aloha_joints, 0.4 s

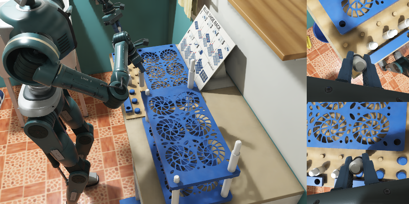R joints 57 3 -78 97 -144 91 61, 426 103 163, 39 17 -90, 40 -92 0, 18. L joints 99 109 -119 116 -88 51 -33, 325 445 159, 35 -25 -90, -59 -81 0, 18. Torso joints 487. Base. Camera 390 -1112 1086, 5 73 -69, 100 -8 -1
[1.728, 1.901, -2.080, 2.033, -1.544, 0.886, -0.574, 0.16, 0.997, 0.056, -1.357, 1.701, -2.521, 1.580, 1.068, 0.16, 0.487, 0.000, 0.000, 0.000]

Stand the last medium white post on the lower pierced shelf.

[1.750, 1.834, -1.946, 2.203, -1.608, 1.011, -0.290, 0.00, 1.112, 0.211, -1.227, 1.858, -2.355, 1.708, 1.061, 0.00, 0.488, 0.000, 0.000, 0.000]
